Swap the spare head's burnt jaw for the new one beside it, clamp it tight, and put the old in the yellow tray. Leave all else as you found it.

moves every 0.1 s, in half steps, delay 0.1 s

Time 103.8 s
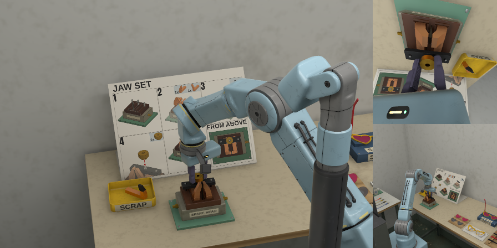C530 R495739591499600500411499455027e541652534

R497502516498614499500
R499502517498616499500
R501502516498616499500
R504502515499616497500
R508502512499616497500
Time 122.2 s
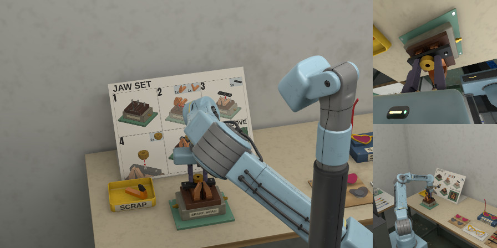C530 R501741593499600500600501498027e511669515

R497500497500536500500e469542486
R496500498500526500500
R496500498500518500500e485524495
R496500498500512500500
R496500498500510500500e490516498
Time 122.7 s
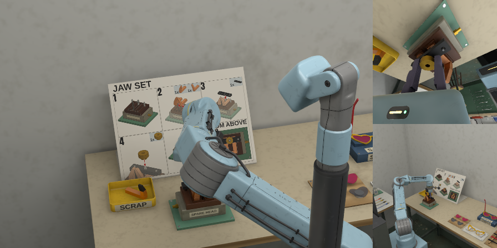C530 R501741592500600500596500471027e505677512

R496500500500510500500e490516498
R496500500500510500500e492516498
R496500500500508500500e494512499
hold
hold
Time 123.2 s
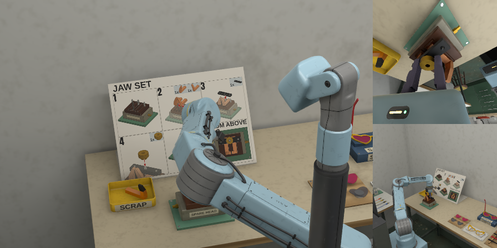C530 R501741592500600500594500467027e503680511

hold
R500500500500500500500
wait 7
R500500500500500500517
hold
hold
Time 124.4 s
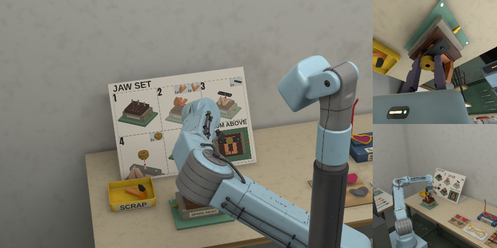C530 R501741592500600500594500467031e503680511

hold
R500498500
R503486499500504500500e498504499
R503470497e495506496
R503448497500502500500e497500497
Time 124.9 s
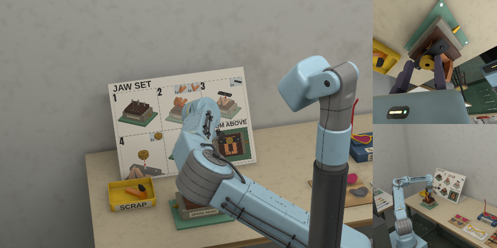C530 R502738591500600500594500465044e502681510

R501428498499500502500e507484499
R502420496499492502500
R503424493500482500500
R503442488500472500500
R501462487500466500500
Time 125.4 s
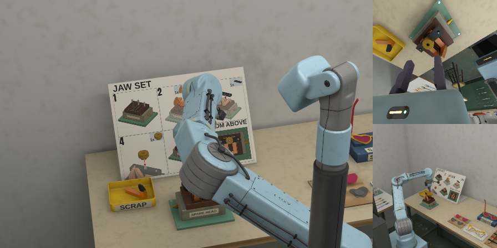C530 R503719590499600500596501474044e507671509

R502474486500466500500
R503480484500466500500
R502482486500468500500
R502486490500474500500
R502490492500480500500
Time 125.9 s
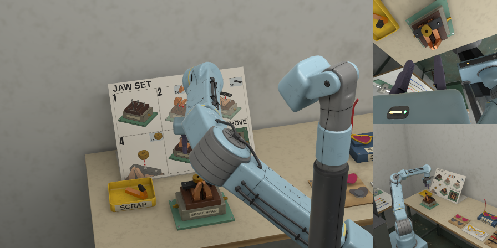C530 R503713586499600500600501503044e511664506

R502494495500486500500
R501498498
R500500500500498500500
hold
hold
